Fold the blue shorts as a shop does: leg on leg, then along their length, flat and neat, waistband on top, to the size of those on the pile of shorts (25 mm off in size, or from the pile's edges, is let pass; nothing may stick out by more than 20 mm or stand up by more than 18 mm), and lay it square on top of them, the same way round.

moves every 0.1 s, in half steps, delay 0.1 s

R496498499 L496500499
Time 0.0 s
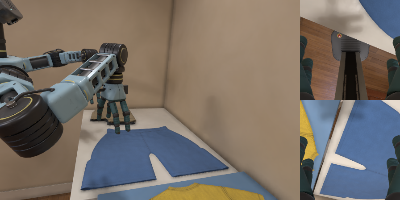C515 R477558392500600500435500576112t519434631i519566631m481566631r481434631e450536329 L428564482500600500565500424112t519566631i519434631m481434631r481566631e365519524

B503501495
B510505483
L500500502 B520510467
R501500506 B529515452
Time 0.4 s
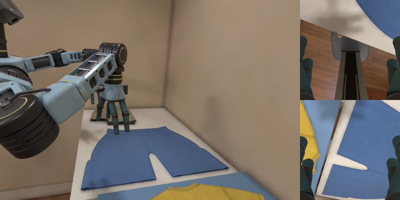C515 R477558390500600500437500578112t519434631i519566631m481566631r481434631e449536329 L431564481500600500563500422112t519566631i519434631m481434631r481566631e368519526

B536518440
L499500504 B540519433
B541519431
B539518434
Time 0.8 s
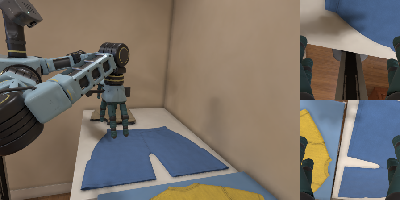C515 R479558385500600500452500588112t519434631i519566631m481566631r481434631e441536328 L450564483500600500547500412112t519566631i519434631m481434631r481566631e393519536

B535516441
B528514453
B519510467
B509505484
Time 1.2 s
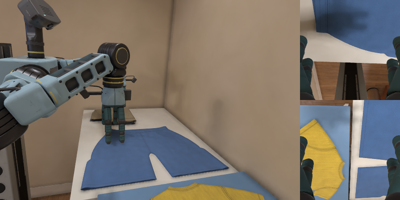C515 R480558378500600500467500595112t519434631i519566631m481566631r481434631e431536329 L467564479499600500532500405112t519566631i519434631m481434631r481566631e422519541

hold
hold
hold
hold
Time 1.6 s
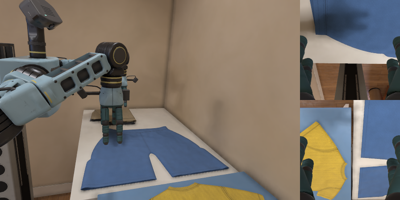C515 R479558377500600500469500595112t519434631i519566631m481566631r481434631e430537329 L467564478500600500531500405112t519566631i519434631m481434631r481566631e426519542

hold
hold
hold
hold
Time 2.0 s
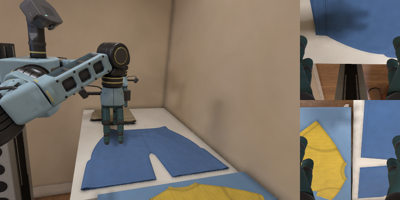C515 R479558377500600500469500595112t519434631i519566631m481566631r481434631e430536329 L468564479500600500531500405112t519566631i519434631m481434631r481566631e426519542

B504500500
B514500500
B526500500
B537501500
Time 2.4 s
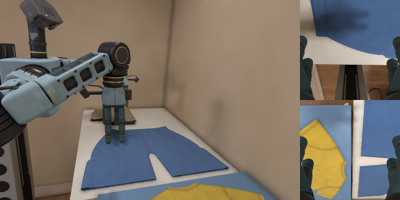C515 R482557378500600500469500595112t519434631i519566631m481566631r481434631e432536330 L470563480500600500531500405112t519566631i519434631m481434631r481566631e429519543

B545501500
B550501499
B551501499
B549501500
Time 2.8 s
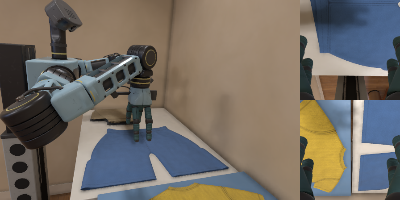C515 R502558385500600500469500595112t519434631i519566631m481566631r481434631e450536336 L491564486500600500531500405112t519566631i519434631m481434631r481566631e446519549

B543501500
B535501500
B525500500
B513500500
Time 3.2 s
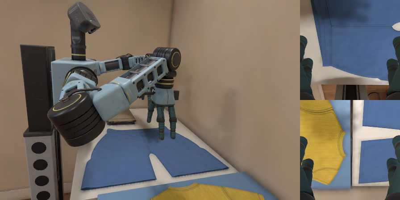C515 R518558391499600500469500595112t519434631i519566631m481566631r481434631e467536342 L507564492499600500531500405112t519566631i519434631m481434631r481566631e464519555

hold
hold
hold
hold
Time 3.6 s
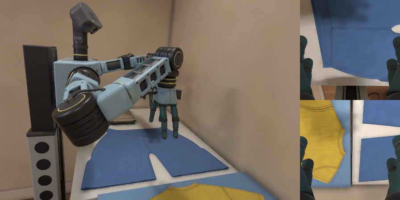C515 R519558391500600500469500595112t519434631i519566631m481566631r481434631e470537343 L508563492500600500531500405112t519566631i519434631m481434631r481566631e467519556

hold
hold
hold
hold
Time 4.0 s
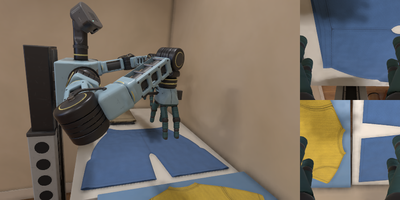C515 R520558391500600500469500595112t519434631i519566631m481566631r481434631e470536343 L509564493500600500531500405112t519566631i519434631m481434631r481566631e467519556

hold
hold
hold
hold
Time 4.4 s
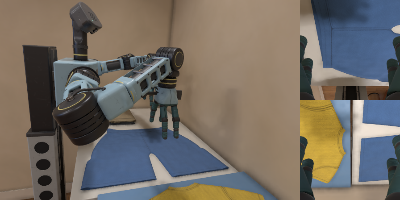C515 R519558391500600500469500595112t519434631i519566631m481566631r481434631e470536343 L508564493500600500531500405112t519566631i519434631m481434631r481566631e467519556

hold
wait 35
R500502502502502500500
R506508503506504501500
R514514504510506501500
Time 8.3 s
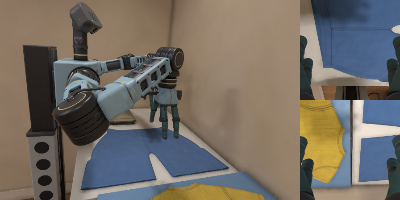C515 R520558391500600500469500595112t519434631i519566631m481566631r481434631e470536343 L508564493500600500531500405112t519566631i519434631m481434631r481566631e467519556

R520522505514510500500e500520502
R527528508518512501500e503530505
R534536513522514501500e507536507
R542544520524516501500e511536510
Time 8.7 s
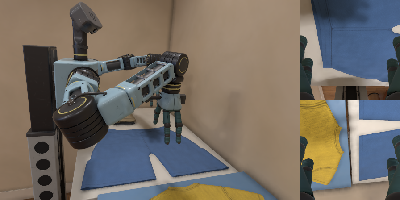C515 R523562392499600508474492596112t519434631i519566631m481566631r481434631e470539343 L508564493500600500531500405112t519566631i519434631m481434631r481566631e467519556

R547552527526516502500e516540514
R553558536528516502500e521548519
R558564549528514502500e527550524
R562568563528512502500e538548532
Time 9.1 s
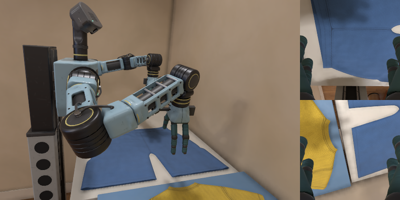C515 R532571396498597524484476596112t519434631i519566631m481566631r481434631e473546345 L508564493500600500531500405112t519566631i519434631m481434631r481566631e467519556

R564570578524508501500e545544539
R564572590520506501500e554540546
R564570600516502498500e559530551
R564566606511500495500e563518554
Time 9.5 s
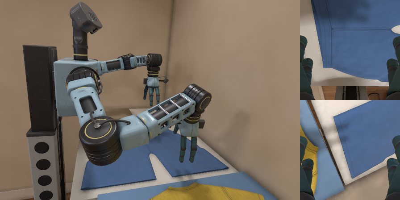C515 R543583409497592538490462592112t519434631i519566631m481566631r481434631e480554352 L508564492500600500531500405112t519566631i519434631m481434631r481566631e467519556

R561560608505498491500e567504556
R560554606498496488500e566492558
R559546597492494483500e566480560
R558536585487492480500e562470559
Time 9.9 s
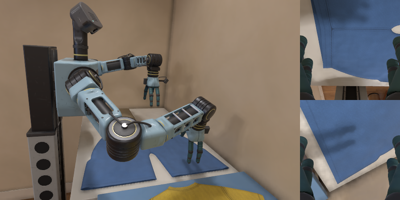C515 R555595427499591542488459590112t519434631i519566631m481566631r481434631e492556362 L509564493500600500531500405112t519566631i519434631m481434631r481566631e467519556

R561528569481492475500e556460557
R563518552480492473500e551454554
R566508534478494471500e543450549
R566500518476496468500e538446544
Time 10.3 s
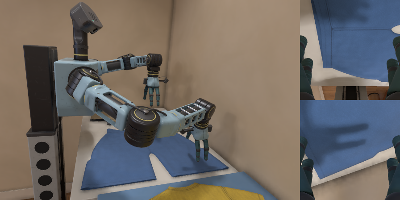C515 R566601440509594533478470593112t519434631i519566631m481566631r481434631e503550372 L509564493500600500531500405112t519566631i519434631m481434631r481566631e467519556

R566490505476496468500e531446539
R563482497478496471500e523452534
R556478490479498475500e520456531
R546478488483500479500e513466524
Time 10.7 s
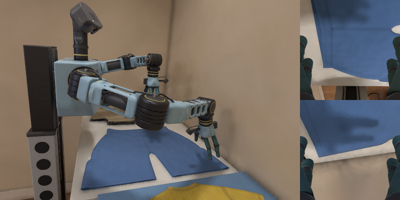C515 R578601442525595520471487595112t519434631i519566631m481566631r481434631e508540379 L508564493500600500531500405112t519566631i519434631m481434631r481566631e467519556

R536480487486500482500e510470518
R523484491e506480513
hold
R502494498498500498500
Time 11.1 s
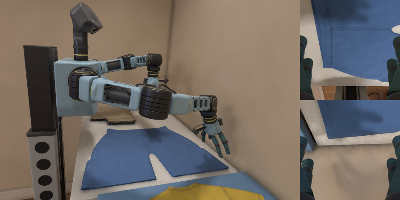C515 R586597440535593512470499595112t519434631i519566631m481566631r481434631e510535382 L508564493500600500531500405112t519566631i519434631m481434631r481566631e467519556

hold
hold
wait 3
R494498501
hold
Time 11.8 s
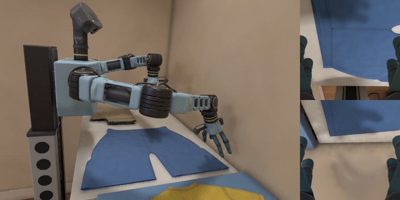C515 R587597439535593511470500595112t519434631i519566631m481566631r481434631e510534382 L508564493500600500531500405112t519566631i519434631m481434631r481566631e467519556

hold
hold
R500500502t500502500i500498500m500498500r500502500 L504504513500498498500t500498500i500502500m500502500r500497500
R502502502500500498500t500512500i500488500m500488500r500512500 L510508526503498494500t500488500i500512500m500512500r500488500
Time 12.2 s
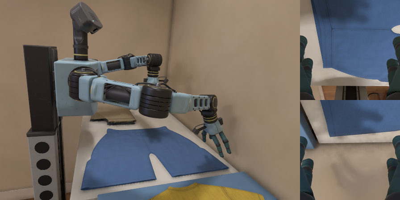C515 R586597439535593511470500595112t519434631i519566631m481566631r481434631e510534382 L508564493500600500531500405112t519566631i519434631m481434631r481566631e467519556

R503504505 L515514538503496492500t500488500i500512500m500512500r500488500
R505506505t500511500i500489500m500489500r500511500 L518516543503496490500t500489500i500511500m500511500r500489500
R505506505t500511499i500490499m500490499r500510499 L522518546503494490500t500489500i500511500m500511500r500489500
R505506505500500498500t500511500i500489500m500489500r500511500 L523522548503494490500t500489500i500511500m500511500r500489500
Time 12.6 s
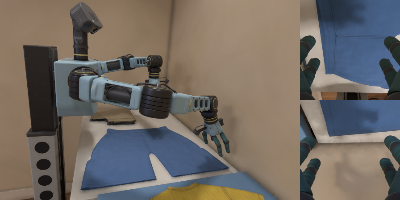C515 R587598440536593511470500595090t519447631i519554632m481554632r481447632e511535383 L512566499504600502533500406090t519553631i519446631m481446631r481553631e465520559

R507506505t500511500i500489500m500489500r500511500 L525524548504494488500t500489500i500511500m500511500r500489500
R508508503t500505500i500490500m500490500r500510500 L525528548504494488500t500500499i500505500m500505500r500496500
R510510503500500498500t500505500i500496500m500496500r500504500 L528530546506494489500t500491500i500514500m500514500r500486500
R509510505i500496500m500496500r500504500 L530534545506494487500t500496500i500503500m500503500r500496500
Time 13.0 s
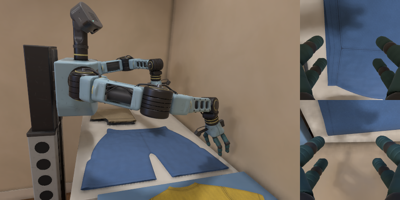C515 R589600440537592512470500595067t519458631i519542631m481542631r481458631e511536384 L517571507510599504537500407071t519544631i519457631m481457631r481544631e462522563

R509510505501500496500t500508499i500490499m500490499r500510499 L532534543506494487500t500498500r500499500
R509510505t500501500i500498500m500498500r500502500 L532536541506492487500t500500499i500499500m500499500r500501500
R510510503t500508500i500488499m500488499r500512499 L533538535504492486500t500499500
R510510503500500498500t500497500i500503500m500503500r500497500 L536540531504492486500t500499500
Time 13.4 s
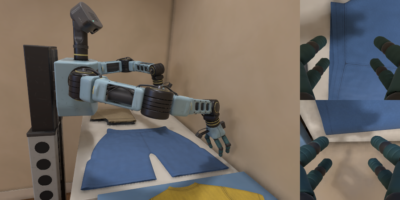C515 R591602441538592512470500595057t519463631i519536631m481536631r481464631e512537386 L523577515517598508541501409063t519540631i519461632m481461632r481539632e461524565

R510508503 L537542526506492485500
R508508503500500498500 L535542523508492485500
R508510503t500498500 L536542519508492485500
R507510505500500498500 L534542517506492487500
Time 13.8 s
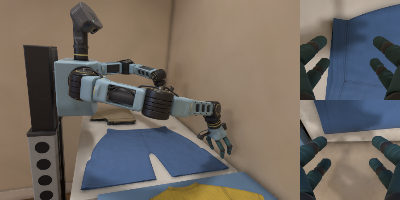C515 R593604442539591512470500595060t519461631i519538631m481538631r481462631e512538389 L530585520525596513545500411062t519539631i519461632m481461632r481539632e461527565

R507508505 L532544517506492487500
R508506503501500496500 L530544514506492487500
R508506503 L526544514506492489500
R506506503 L525542512506492489500
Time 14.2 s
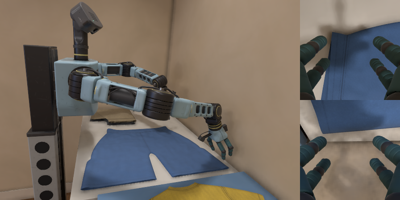C515 R595606442540591512470500595061t519461631i519538631m481538631r481462631e513539391 L537593523531593518550500413062t519539631i519461632m481461632r481539632e463531564

R503506505 L523536509506494489500
R504506503 L519532509505494491500
L511520506
L504510503
